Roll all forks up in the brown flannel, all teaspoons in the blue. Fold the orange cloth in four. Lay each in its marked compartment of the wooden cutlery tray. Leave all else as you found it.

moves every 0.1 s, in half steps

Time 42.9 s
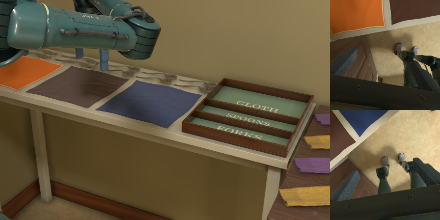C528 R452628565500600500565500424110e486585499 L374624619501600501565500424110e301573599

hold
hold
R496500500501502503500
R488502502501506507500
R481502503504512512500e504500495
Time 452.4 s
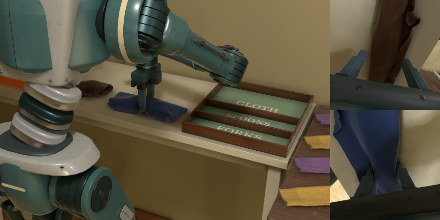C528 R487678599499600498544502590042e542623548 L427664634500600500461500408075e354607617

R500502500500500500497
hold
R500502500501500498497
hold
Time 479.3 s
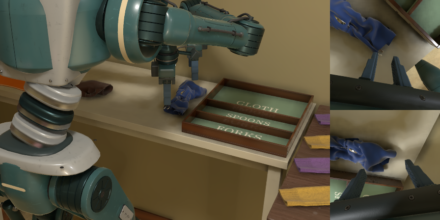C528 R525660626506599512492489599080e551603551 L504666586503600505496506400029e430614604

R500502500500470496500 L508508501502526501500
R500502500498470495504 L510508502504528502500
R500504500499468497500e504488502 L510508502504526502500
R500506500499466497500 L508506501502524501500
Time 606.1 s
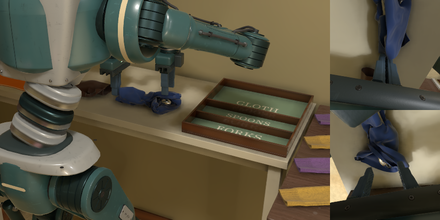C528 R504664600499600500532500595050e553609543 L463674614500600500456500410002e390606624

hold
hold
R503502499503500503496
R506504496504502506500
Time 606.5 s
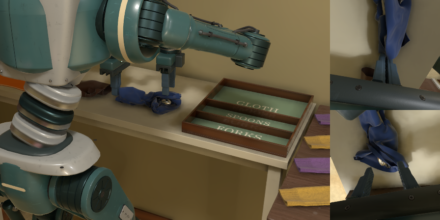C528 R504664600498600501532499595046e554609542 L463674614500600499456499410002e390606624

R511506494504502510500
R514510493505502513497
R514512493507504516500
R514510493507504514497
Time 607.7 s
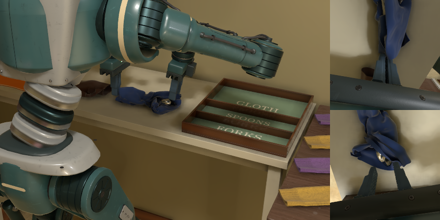C528 R509668598484598510535497594034e559610530 L463674614500600499456499410002e390606624

R492514499517504501500
R489516500521504502500
R487516501519504501500
R487514499513504501500
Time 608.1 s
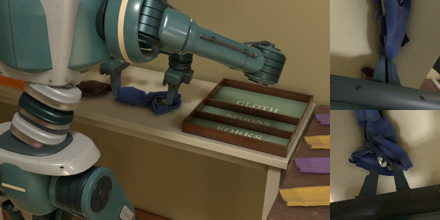C528 R506671598484596525538483591030e560612524 L463674614500600499456499410002e390606624

R488512502506502500500
R490510503
R490510503
R492510503
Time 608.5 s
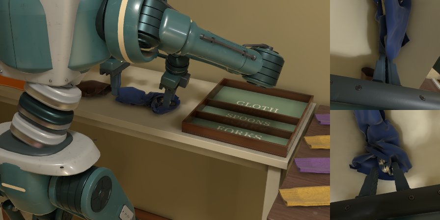C528 R504673598484595526539482590030e559613524 L463674614500600500456500410003e390606624

R494508504
R495504502
R497502501
hold
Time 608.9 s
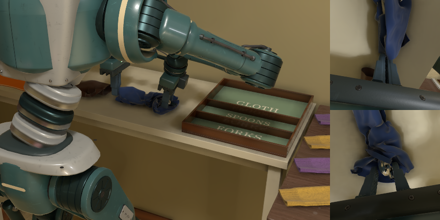C528 R503674599484595526539482590030e558614525 L463674614500600500456500410003e390606624

hold
hold
R500500500502500501492
hold
R500500500500500500492
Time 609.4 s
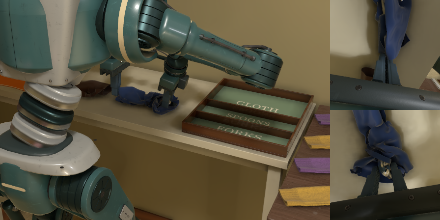C528 R503674599484595527539481590022e558614525 L463674614500600500456499410003e390606624

R500500500498500499492
hold
R500500500500500500494
hold
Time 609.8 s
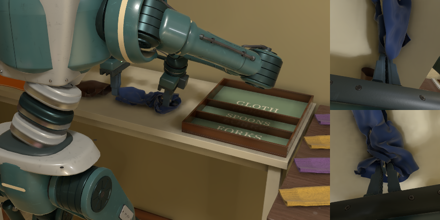C528 R503674599484595526539482590009e558614525 L463674614500600499456499410002e390606624

R500500500500500500496
hold
R500500500500500500497
R500498500502500501497
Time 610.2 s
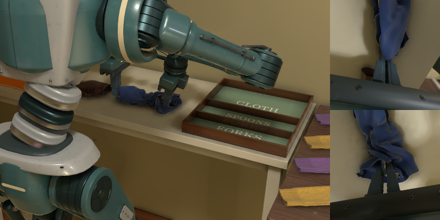C528 R503675598484595526539482590008e558614525 L463674614500600500456500410002e390606624

hold
R502500501500500500500
hold
R500500500
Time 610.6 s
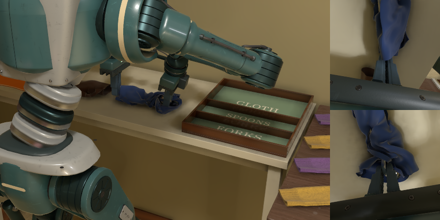C528 R503674599484595527539481590008e558614525 L463674614500600500456499410002e390606624

hold
R501498498 L500500500500500500492
R503496499
R507494499 L499500502
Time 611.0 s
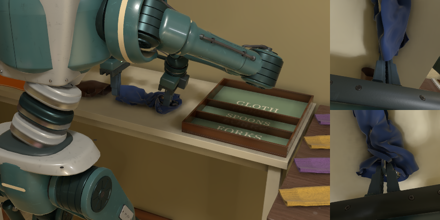C528 R504674598484595527539481590008e558614525 L463674614500600499456499410002e390606624

R510490496 L497500501
R513490495 L495500502
R515492495 L495498502
R516494493 L495498502
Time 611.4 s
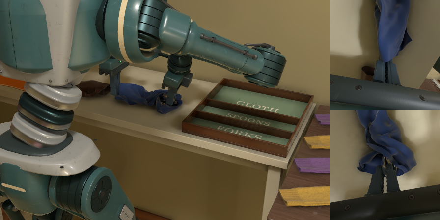C528 R506672597484595527539481590008e560612522 L462674615500600499456500410002e389606624

R518494492 L495500502
R521496491 L495500502
R523496492 L495500502
R523498490 L497498503
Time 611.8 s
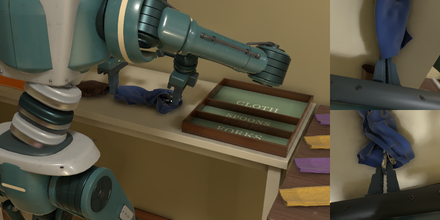C528 R511671596484595527539481590008e561610519 L461674615500600499456499410002e388606624

R521498491 L497498503
R518498494
R512498496 L497500501
R507498499
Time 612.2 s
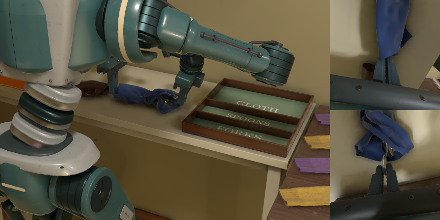C528 R515671594484595527539481590008e563608516 L461674615500600499456499410002e387606624

R503498499
hold
hold
hold
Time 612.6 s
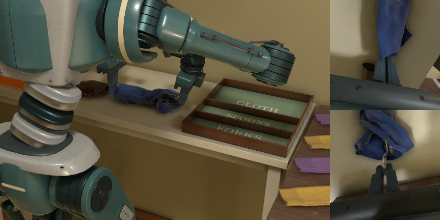C528 R515671594484595527539481590008e563608516 L461674615500600499456500410002e387606624

hold
hold
hold
hold
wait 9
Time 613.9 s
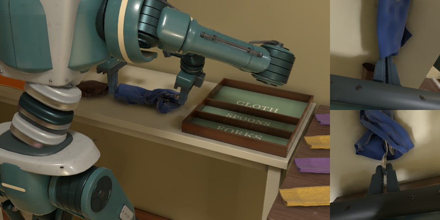C528 R515671594484595527539481590008e563608516 L461674615500600499456500410002e387606624

hold
hold
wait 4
R505496498
R512492496
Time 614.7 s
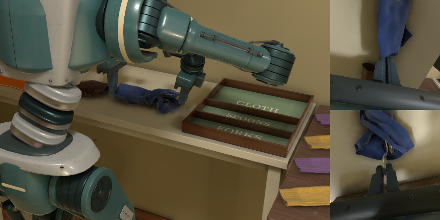C528 R515671594484595527539481590008e563608515 L461674615500600499456499410002e387606624

R518486494
R523484492
R528484490
R526488489
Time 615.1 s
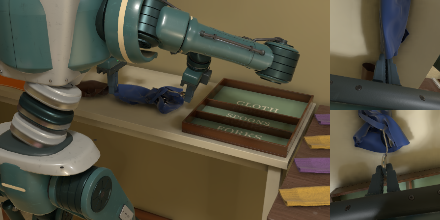C528 R520667592484595527539481590008e564605512 L461674615500600499456500410002e387606624

R526490489
R528494490
R526496489
R528498490
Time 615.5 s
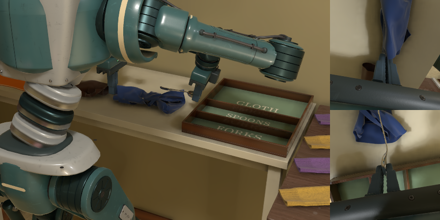C528 R526666590484595527539481590008e565601507 L460674615500600499456499410002e387606624

R526498489
R523498490
R518498494
R510498496
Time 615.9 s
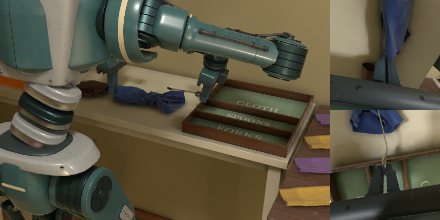C528 R531665588484595527539481590008e566599504 L461674615500600500456499410002e387606624

R505500498
hold
R500500500
hold
R499498502
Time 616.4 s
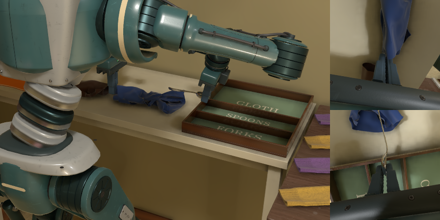C528 R532665588484595527539481590008e566599503 L461674615500600500456499410002e387606624

R497498512
R496496526
R494494547e497510549
R491494565e493518564
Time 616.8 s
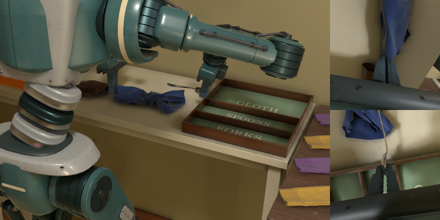C528 R531664596484595527539481590008e565601509 L461674615500600500456500410002e387606624

R486492581e488522577
R481492587e480524585
R480492591500500500497
R479494589
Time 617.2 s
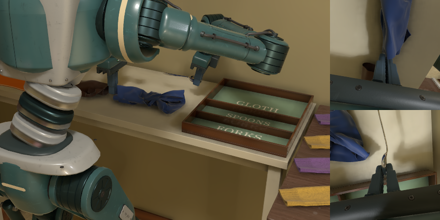C528 R526663615483595526539482590008e561606527 L461674615500600500456500410002e387605624

R477496583
R474500580503500497500
R468506582509500495500
R463510586514500493500
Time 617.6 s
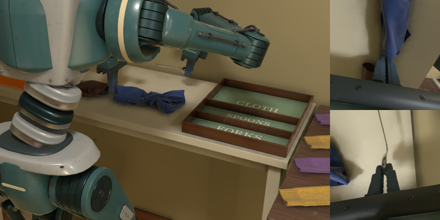C528 R520663633485594530538478590008e553609544 L461674615500600500456500410002e387606624

R458514587519500491500
R456518586522500489500
R460520577521500491500
R465520565518500492500
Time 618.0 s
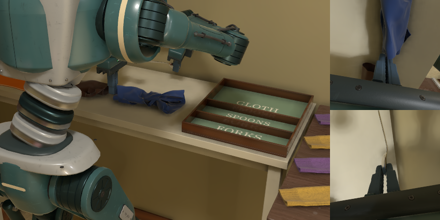C528 R512667649491591541536464586008e543612556 L461674615500600500456500410002e387606624

R477520547516500493500
R487518527510500496500
R494518510e493502508
R498518504
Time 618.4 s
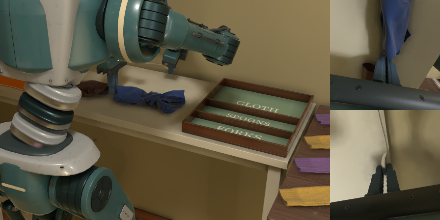C528 R508671656494588548535457583008e538614560 L461674615500600499456499410002e387606624

R499518502
R501518498
R500512500
R500508500
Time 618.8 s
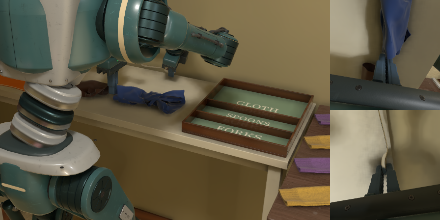C528 R508674656494588548535457583008e537615560 L461674615500600500456499410002e387606624

hold
hold
hold
R500500500500500500505
hold
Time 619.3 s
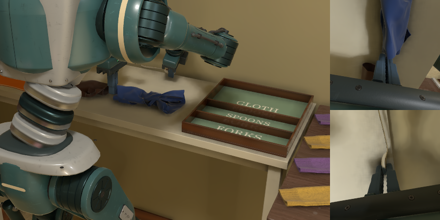C528 R508675656494588548535457583009e537615560 L461674615500600500456500410002e387606624

R499498497500500500511
hold
R499496497500500500509
R499494497
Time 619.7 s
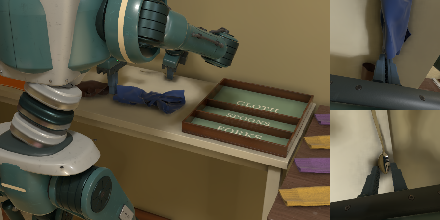C528 R508674656494588548535457583029e537615560 L461674615500600500456499410002e387606624

R500490496
R497486490
R497478486
R499474482
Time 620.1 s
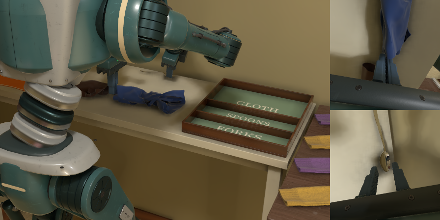C528 R507671654494588548535457583029e539614558 L461674615500600499456499410002e387606624

R501474483
R500480485
R499486491
R500494496
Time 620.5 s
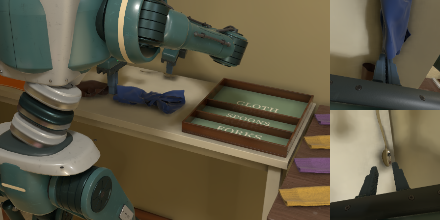C528 R507667650494587548535457583029e542613556 L461674615500600499456499410002e387606624

hold
hold
R505496483
R510490459
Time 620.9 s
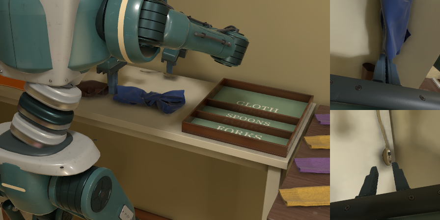C528 R508666649494588548535457583029e543613555 L460674616500600499456499410002e387606624

R516484435
R519482417
R519484413500502500500
R515488415
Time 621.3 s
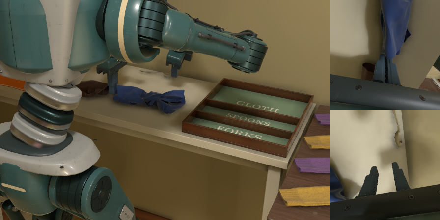C528 R512662632494587548535456583029e553611541 L461674615500600499456499410002e387606624

R508496421492498503500
R504502428484494507500
R499506433477492510500
R498508432469490513500
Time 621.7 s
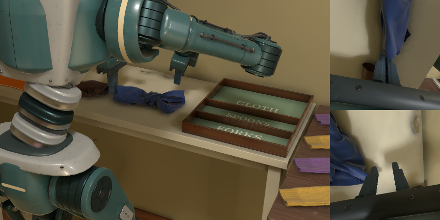C528 R513662616489591539534467588029e559609531 L461674615500600499456499410002e387606624

R497508438466490514500
R499508445466490514500e507484499
R499506461474492511500
R497504475482494508500
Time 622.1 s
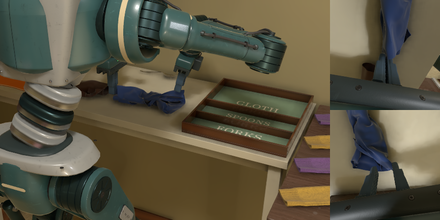C528 R512664604478596516530491595029e561606529 L461674615500600499456499410002e387606624

R499502487
hold
R500500500498500499500
hold
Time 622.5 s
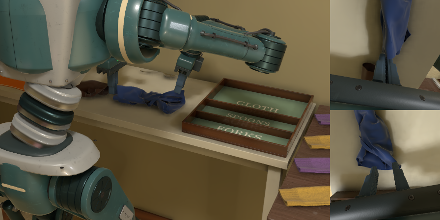C528 R512664602476596512528495596029e560606530 L461674615500600500456500410002e387606624

hold
R503506499500500500495
R503514499500500500492
R505522498
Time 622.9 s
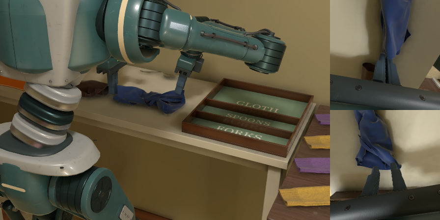C528 R513666602477597511528496596021e560606530 L461674615500600500456500410002e387606624

R505526498500500500494
R505526498
R503524499
R500520500
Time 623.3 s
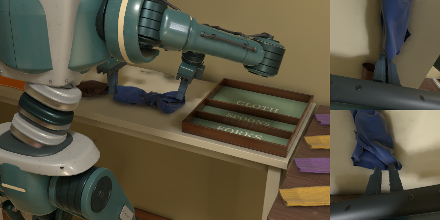C528 R514671602477597511528496596015e560608529 L461674615500600500456500410002e387606624

R497518501
R497514501
R499508502
R500504500
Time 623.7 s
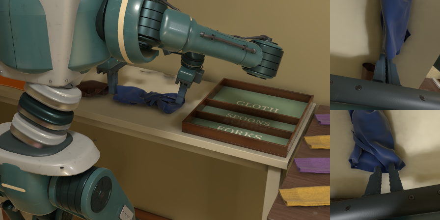C528 R513674602477597511529496596015e559610529 L461674615500600500456499410002e387606624

hold
R500500500
hold
R500500500500500500497
hold
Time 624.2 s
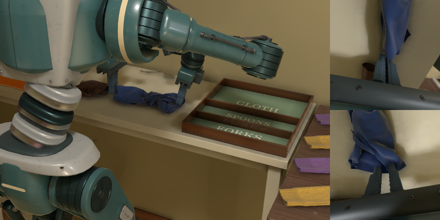C528 R513674602477597511529496596015e559610529 L461674615500600500456499410002e387606624

R500500500500500500497
R500500500500500500497
hold
R500500500500500500497
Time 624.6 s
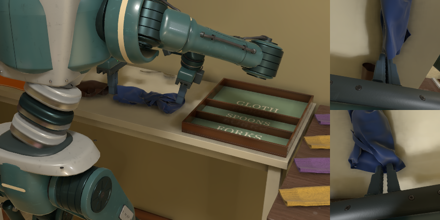C528 R513674602477597511529496596009e559610529 L461674615500600500456499410002e387606624

hold
R500500500500500500497
hold
hold
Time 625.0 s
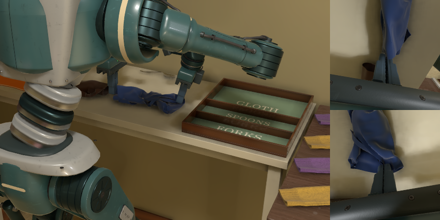C528 R513674602477597511529496596001e559610529 L461674615500600500456499410002e387606624

hold
hold
hold
R501496503502498501500
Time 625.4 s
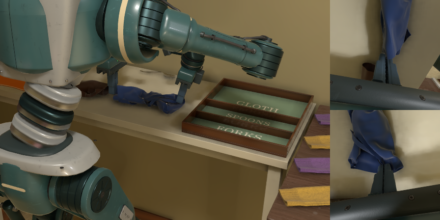C528 R513674602477597511529496596001e559610529 L461674615500600500456499410002e387606624

R500490506502496501500
R500484511500496500500
R501480513501494498500
R501478513503492499500
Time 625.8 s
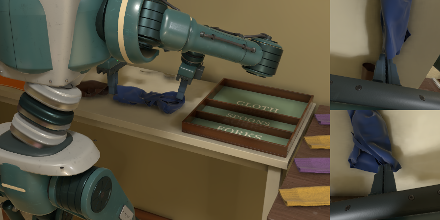C528 R513671604476597511525495597001e559609531 L461674615500600500456499410002e387606624

R499480513503492499500
R500484511
R501488507500496500500
hold
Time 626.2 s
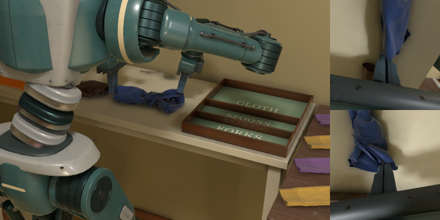C528 R513667606476597511521494598001e559608533 L461674615500600500456499410002e387606624

hold
hold
hold
hold
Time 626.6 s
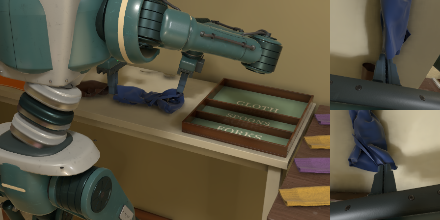C528 R513667607476596511520494598001e559608533 L461674615500600500456499410002e387606624

hold
hold
hold
hold
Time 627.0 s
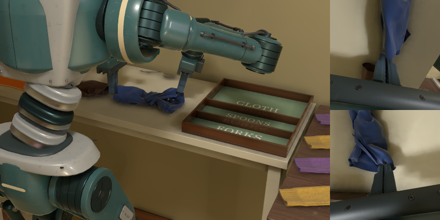C528 R513667607476596511520494598001e559608533 L461674615500600500456499410002e387606624

hold
hold
hold
hold
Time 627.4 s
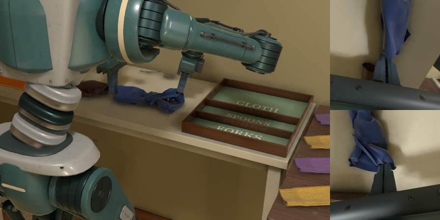C528 R513667607476596511520494598001e559608533 L461674615500600500456499410002e387606624

hold
hold
hold
hold
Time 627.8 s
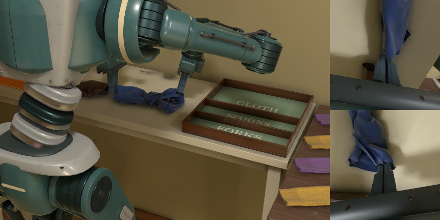C528 R513667607476596511520494598001e559608533 L461674615500600500456499410002e387606624

R495500511501494498500
R489500521502488496500
R485500531501484492500
R481500535501480492500
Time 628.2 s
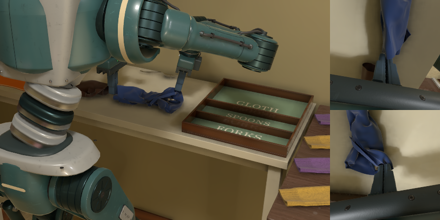C528 R512667610478597511514493599001e557608538 L461674615500600500456500410002e387606624

R478502532501480492500
R478504528502482494500
R478510523502482494500
R476518521502484494500
